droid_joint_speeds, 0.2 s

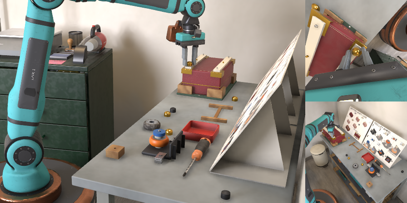R joints -64 7 94 0 78 -98, 358 602 933, 0 0 -100, -31 -95 0, 32. Camera 1404 -650 1329, -67 67 -33, 70 71 1

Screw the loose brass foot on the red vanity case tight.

[0.01, -0.01, 0.00, 0.00, 0.00, -2.00, 0.71]
